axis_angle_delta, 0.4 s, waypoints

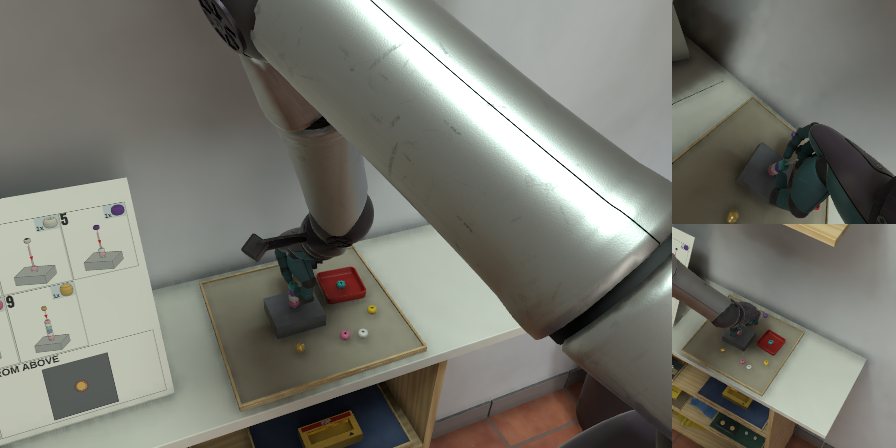R 618 -64 65, 0 0 -100, 99 -12 0, 12, tips 17 27 106, 18 64 108, 7 45 63, -10 43 56, -22 42 51. Camera 70 244 630, 67 -47 -57, -56 -83 2

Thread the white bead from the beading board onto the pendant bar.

position: 0.0 0.0 1.4; rotation: -0.52 -0.41 -0.75 0.1; gripper: 1.4; thumb: 0.0 -0.1 0.0; index: -0.1 0.3 -0.1; middle: -0.1 -0.2 1.1; ring: 0.0 -0.1 0.8; little: 0.0 -0.2 0.6
